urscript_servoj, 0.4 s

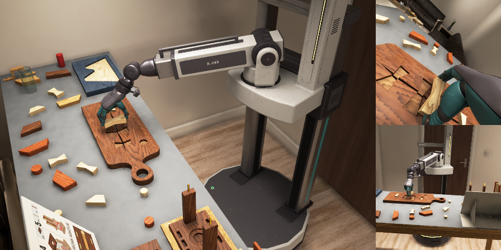R joints 39 81 45 17 -48 -29, 564 -343 76, 0 0 -100, 96 -30 0, 88, tips 15 -4 122, 24 100 120, 6 98 123, -8 29 65, -17 31 56. Torso joints 699. Base. Camera 1115 834 1018, -50 -61 -61, -77 64 -2
servoj([0.6762, 1.4139, 0.045, 0.3005, -0.8307, -0.5123])
rq_move(14)
set_thumb([0.015, -0.004, 0.122])
set_index([0.024, 0.100, 0.120])
set_middle([0.006, 0.098, 0.123])
set_ring([-0.008, 0.029, 0.065])
set_little([-0.017, 0.031, 0.056])
set_torso([0.699])
set_base([0.000, 0.000, 0.0000])

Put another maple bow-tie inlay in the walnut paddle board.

servoj([0.6692, 1.4091, 0.045, 0.2966, -0.8249, -0.5038])
rq_move(55)
set_thumb([0.015, 0.012, 0.123])
set_index([0.024, 0.093, 0.122])
set_middle([0.006, 0.090, 0.123])
set_ring([-0.008, 0.029, 0.063])
set_little([-0.016, 0.031, 0.057])
